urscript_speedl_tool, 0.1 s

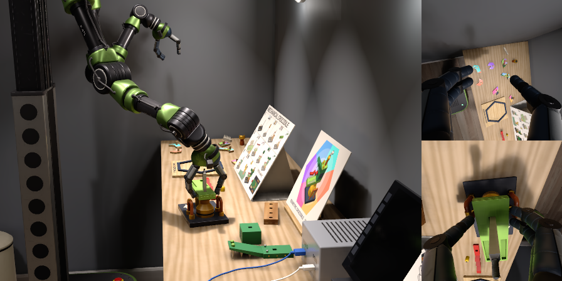R -25 553 1688, -4 100 7, -97 -2 -26, 61, tips 0 -39 145, 12 39 147, -12 39 147. L -193 204 2698, 31 91 26, 95 -27 -18, 63, tips 0 41 145, 12 -40 146, -12 -40 146. Base. Camera 650, 0 23 97, 100 1 0

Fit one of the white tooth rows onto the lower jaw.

speedl(in_tool([0.000, 0.000, 0.000, 0.00, 0.00, 0.00]), a=5) # right
rq_move(120) # right
set_thumb([0.000, 0.000, 0.000]) # right
set_index([0.000, -0.012, 0.001]) # right
set_middle([0.000, 0.000, 0.000]) # right
speedl(in_tool([0.000, 0.000, 0.000, 0.00, 0.00, 0.00]), a=5) # left
rq_move(125) # left
set_thumb([0.000, 0.000, 0.000]) # left
set_index([0.000, 0.000, 0.000]) # left
set_middle([0.000, 0.000, 0.000]) # left
set_base([0.000, 0.000, 0.00])
